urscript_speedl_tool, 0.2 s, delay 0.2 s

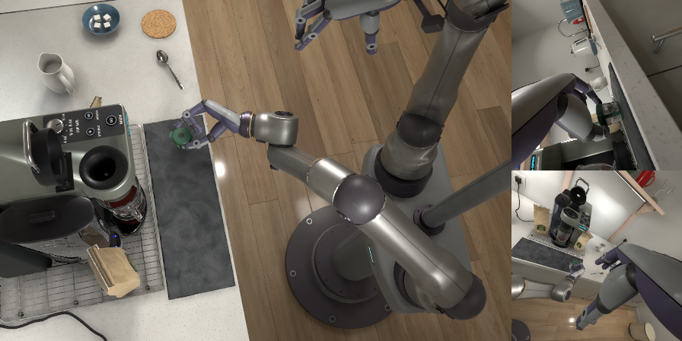R 186 653 484, 0 100 0, -99 0 11, 106, tips 16 -12 136, 28 115 137, 5 116 138, -18 116 134. L -108 1045 482, -84 30 -45, 51 14 -85, 22, tips 17 -20 137, 25 -80 139, 5 -37 98, -11 -31 88. Camera 1099, 6 94 35, 100 -7 0

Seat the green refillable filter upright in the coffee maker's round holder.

speedl(in_tool([0.000, 0.000, 0.000, 0.00, 0.00, 0.00]), a=5) # right
rq_move(0) # right
set_thumb([0.000, 0.000, 0.000]) # right
set_index([0.000, 0.000, 0.000]) # right
set_middle([0.000, 0.000, 0.000]) # right
set_ring([0.000, 0.000, 0.000]) # right
speedl(in_tool([0.000, 0.000, 0.000, 0.00, 0.00, 0.00]), a=5) # left
rq_move(243) # left
set_thumb([0.004, -0.049, -0.007]) # left
set_index([-0.003, 0.040, -0.012]) # left
set_middle([0.000, 0.010, -0.026]) # left
set_ring([0.000, 0.005, -0.025]) # left
